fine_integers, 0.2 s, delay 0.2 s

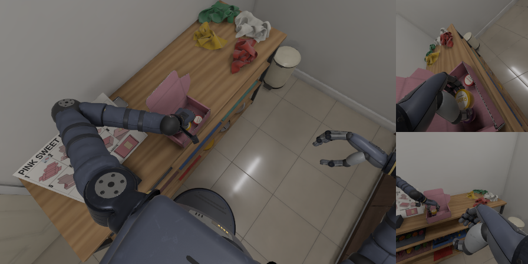R 459 -201 1199, -35 58 -73, 73 66 17, 40, tips 15 19 124, 21 74 125, 4 75 126, -12 75 122, -27 77 110. L 413 273 965, -6 16 -99, -100 7 7, 46, tips 16 -16 124, 21 -76 125, 4 -78 125, -12 -72 121, -27 -74 109. Base. Camera 164 33 1749, 29 21 -93, 49 -87 -4
45860,-20123,119894,-9322,-23008,-5846,4021,1507,1930,12422,2086,7447,12549,394,7454,12564,-1242,7517,12173,-2705,7678,10958,41294,27304,96466,-20864,22468,2362,4640,1604,-1557,12417,2074,-7622,12528,372,-7771,12537,-1208,-7203,12113,-2698,-7402,10935,0,0,0

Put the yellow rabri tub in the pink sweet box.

45844,-20103,119896,-9321,-23007,-5846,4070,1505,1971,12435,2094,7467,12564,396,7449,12568,-1240,7522,12170,-2712,7692,10957,39599,27537,93092,-20857,22470,2353,3169,1606,-2949,12219,2077,-6840,12426,452,-7221,12406,-1210,-7188,12109,-2702,-7386,10935,19,0,-2
